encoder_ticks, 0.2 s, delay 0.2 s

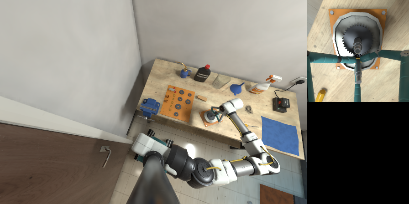R joints 66 61 -84 105 74 -79 30, 537 -353 30, 0 0 -100, 96 26 0, 12, tips 0 -10 165, 12 6 167, -12 6 167. Torso joints 497. Base. Camera 24 16 1096, 32 17 -93, 46 -89 -1
2797,2739,1096,3239,2891,1152,2385,12,0,-10,165,12,6,167,-12,6,167,497,0,0,2048

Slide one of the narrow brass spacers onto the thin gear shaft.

2810,2747,1104,3254,2903,1133,2388,13,0,-11,165,13,6,167,-13,6,167,497,0,0,2048
